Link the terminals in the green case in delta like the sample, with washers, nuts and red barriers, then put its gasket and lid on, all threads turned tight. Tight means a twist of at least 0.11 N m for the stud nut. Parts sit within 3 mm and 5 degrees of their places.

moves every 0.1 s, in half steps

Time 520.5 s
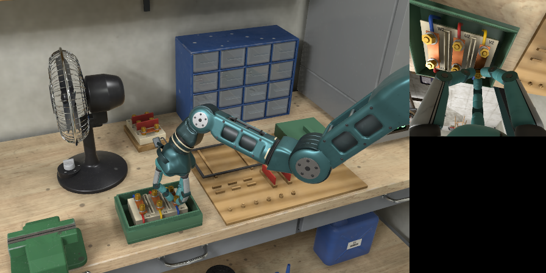C531 R484686482500600500599500516013t500485651i513508652m488507653e560635456

R500500502500378500500t500498500m498501500
R498500500500376502500t500497501i502501501m504498500
R498500500498378502500t500502499i496498499m506496497
R500498498498398500500t500508497i489494495m513492493
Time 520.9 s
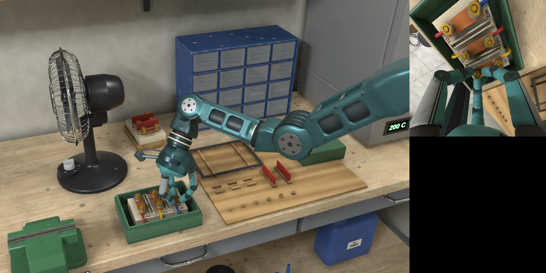C531 R484687482500600501552500585015t500483651i514508651m488507653e550624464

R498496498498440500500t500514494i483490490m518489488
R498498500500496500500t500511495
R498498500500558500500
R498498500502602500500
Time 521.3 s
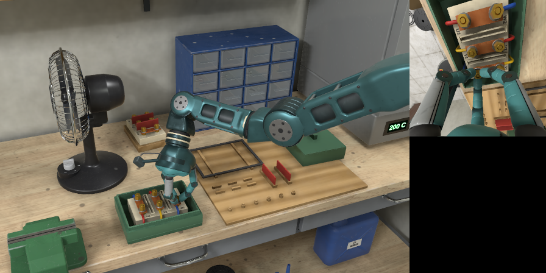C531 R484687482501600500544500590009t500487650i511507650m490506652e548622465

R500498500502622500500
R500498500500624500500t500506497i490495495m511494493
R500498500500624502500t500502499i498499499m503499499
R498498500500596502500t500499500i501500500m499500500
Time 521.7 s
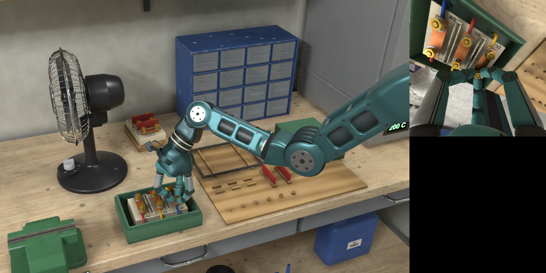C531 R484687482501600500597499525010t500487650i512507651m489506652e559634457

R500498500502508502500t500499500i501501500m499501500
R500500500500424500500t500498500i501501500m499501500
R500502500500382498500
R500502500500376500500t500497502i502501501m503498500
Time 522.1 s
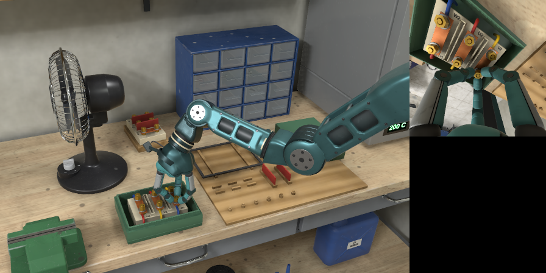C531 R484687482501600501586499552015t500484651i514508651m487507652e556631459

R500500502498376500500t500501500i497498499m505497497
R498498500498390500500t500507497i490494495m512493493
R498496498498432502500t500513493i483490490m518490488
R498498498500484502500
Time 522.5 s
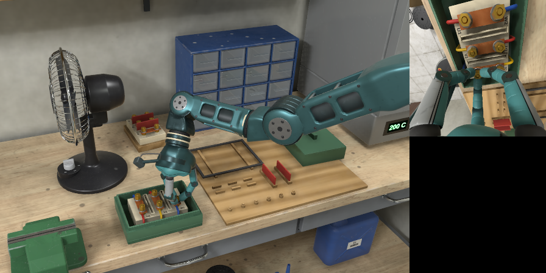C531 R484687483500600500530500595009t500486650i511507650m489506651e546618467

R498498500500546500500t500509496m517490489
R498498498500594498500
R500498498500620500500
R500498498500624500500t500507496i490494494m513493492
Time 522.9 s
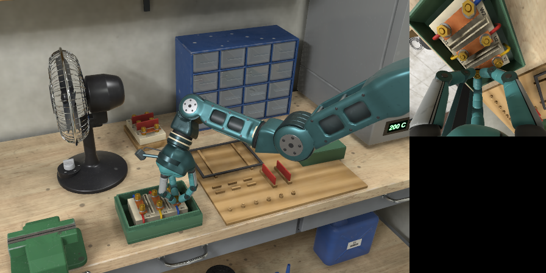C531 R484687483501600500574499567009t500486650i511506650m490506651e554629462

R498498498500626500500t500502499i496498498m504498498
R498498498502610502500t500499500i501500500m499500500
R498498498502528502500t500499500m499501500
R500498500502438500500t500498500i501500500m499501500
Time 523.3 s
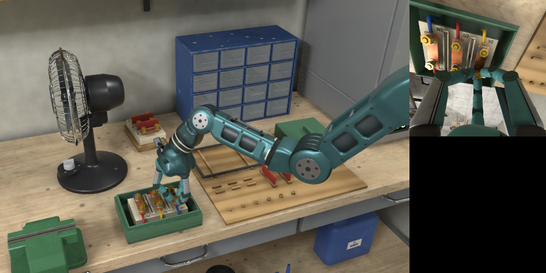C531 R484687482500600500599500511013t500485651i513508651m488507652e560636455

R500500502500386500500
R497502504500376500500t500499502i502501501m501499501
R498502502500376500500t500501502m503498501
R498500500500384500500t500502501i502501501m499500500
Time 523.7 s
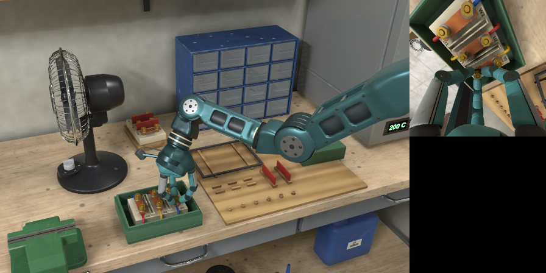C531 R484687482500600501559499581015t500484652i515509652m487507653e551626463

R500498498498422502500t500504500
R500498498498472500500t500505500
R502500500500536498500t500504500
R502500502502586498500t500501500
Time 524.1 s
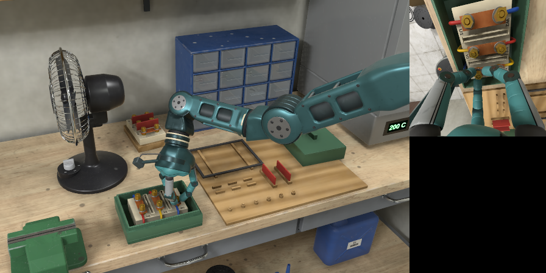C531 R484687482500600500538500593015t500488653i516509652m486508653e547620466

R502500502500616500500t500505497i494496497m508496496
R502500500500624502500t500509495i489493494m512493493
R500500500500626500500t500506496i492495496m509495495
R500500500500618500500t500499499i499499500m501499499
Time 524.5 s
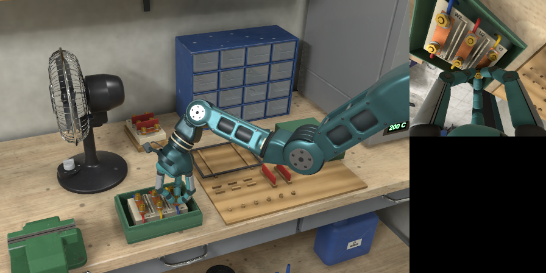C531 R484687482501600500594500533010t500488652i513507651m489506651e558634457

R500500500502546500500t500494500i503502501m495503501
R502498500502452500500t500493500i504502501m494503501
R502500500500392500500i504502501m495503501
R498500502498376500500t500501501i500500501m500500501
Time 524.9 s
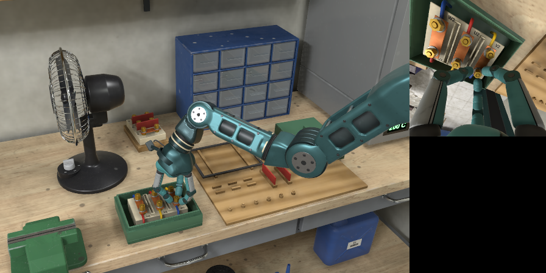C531 R484687482501600501590499544022t500481652i516509652m483510652e558633458

R498500502498376500500t500504500i497498500m504498500
R498498502498380502500t500505500i496498500
R500498498498414502500t500505500i496498500m505497500
R501498496498460502500t500499500i496498500m504498500
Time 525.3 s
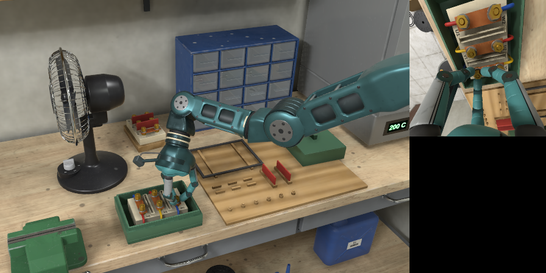C531 R484687482500600500533500595013t500485653i513508652m487508653e546619466

R500500498500522500500t500499500i496498500m501500500
R500500502502578498500t500504498i496498497m505497497
R500500500500582500500t500511495i489494493m512493492
R501500496500546502500t500516493i483490489m519489488
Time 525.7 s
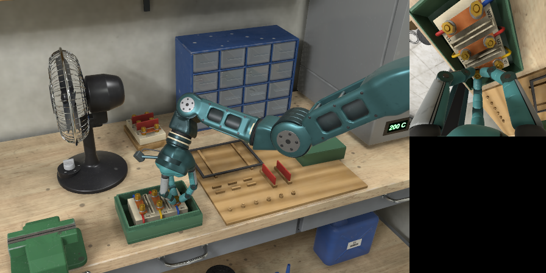C531 R484687483500600500563500578010t500486652i512507652m488507652e552626463

Rt500515492i482490488m519489488
R500498498500500500500t500514493
hold
Rm518490489
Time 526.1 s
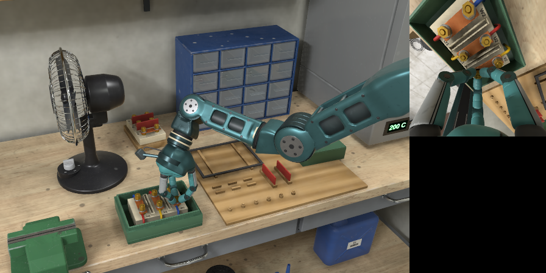C531 R484687482500600500567500575009t500488652i511506651m489506652e553627463

R500498500500530500500
R500498500500578500500t500513493i483491489m517491489
R502498498502614500500t500506497i492495496m509495496
R502498498502622500500t500500499i500500501m501500500
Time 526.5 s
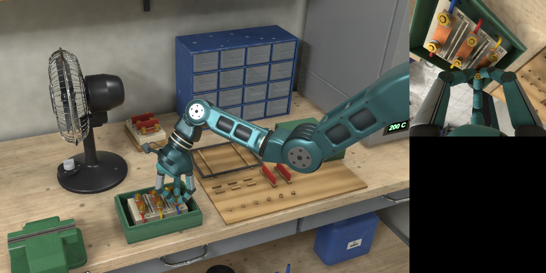C531 R484687482500600500593500538009t500487652i511506652m489506652e558633458

R500498498500564500500t500499500i501501500m499500500
R500500498500470500500t500499499i501501499m499501499
R500502500500400500500t500498500i501501499m498501499
R500500502500376500500m499501500
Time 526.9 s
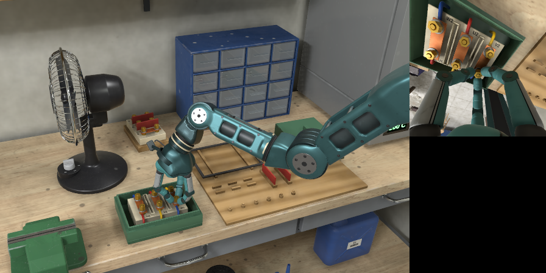C531 R484687482501600500592499540014t500485652i514508652m487507651e558633458

R498500502500376500500t500499501i501500501m503499501
R498498502500378500500m503499501
R498498500498406502500t500499500m501499500
R498496498498450502500t500505497i493496496m506497496
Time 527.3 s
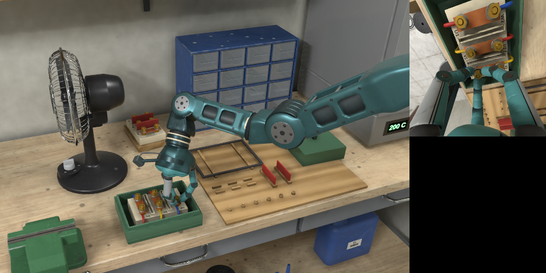C531 R484687482500600500534500594016t500483653i515509653m487507653e547619466

R500500500500510500500t500511495i486492492m513492491
R500500502500568498500t500514493i482490489m518489488
R500498500500608500500t500509496i486492492m515491490
R502498500502622500500t500507497i489494494m513493492
